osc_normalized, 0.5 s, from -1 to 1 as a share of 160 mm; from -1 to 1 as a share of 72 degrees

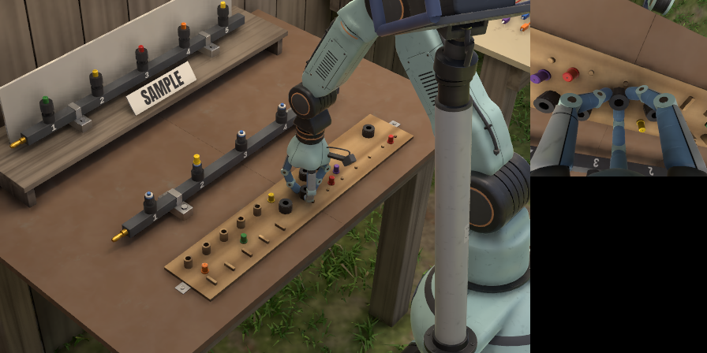R 379 -6 827, 0 0 -100, 19 98 0, 23, tips 0 -19 146, 18 10 146, -16 10 146. Base. Camera -495 1148 2109, 49 -57 -65, -75 -66 2

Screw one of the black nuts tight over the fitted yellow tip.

[0.043, 0.031, 0.127, 0.000, 0.001, 0.076, 0.88, 0.000, 0.000, 0.000, 0.000, 0.000, 0.000, 0.000, 0.000, 0.000, 0.000, 0.000, 0.000]
